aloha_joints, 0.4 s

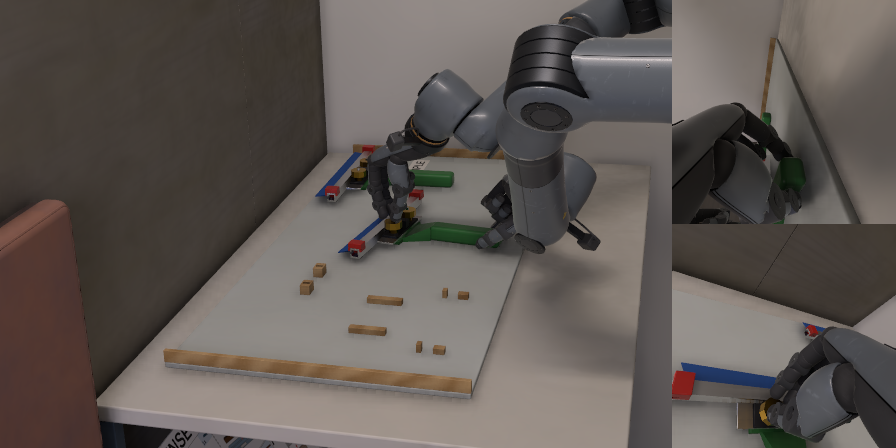R joints 76 55 -93 97 46 -75 110, 667 -202 57, 4 -3 -100, 79 -61 5, 6, tips 17 37 124, 24 58 125, 6 59 126, -13 40 67. L joints 94 17 -120 90 -17 -35 85, 521 -211 25, 69 -12 -72, -2 98 -18, 10, tips 15 -28 123, 25 -64 125, 6 -45 63, -14 -43 56. Torso joints 625. Camera 238 1329 650, 30 -88 -36, -95 -30 -5
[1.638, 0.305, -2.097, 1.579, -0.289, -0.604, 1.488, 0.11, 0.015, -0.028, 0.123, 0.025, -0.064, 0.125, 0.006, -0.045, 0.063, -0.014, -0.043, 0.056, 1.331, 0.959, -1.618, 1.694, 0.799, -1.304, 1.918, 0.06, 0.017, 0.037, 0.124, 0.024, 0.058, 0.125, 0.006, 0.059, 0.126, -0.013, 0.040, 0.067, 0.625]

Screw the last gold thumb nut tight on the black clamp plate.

[1.647, 0.303, -2.104, 1.579, -0.277, -0.595, 1.486, 0.00, 0.021, -0.055, 0.113, 0.023, -0.035, 0.112, 0.006, -0.045, 0.063, -0.013, -0.043, 0.056, 1.390, 1.191, -1.758, 1.765, 0.881, -0.545, 1.103, 0.05, 0.017, 0.037, 0.123, 0.025, 0.057, 0.125, 0.006, 0.058, 0.125, -0.013, 0.040, 0.067, 0.621]
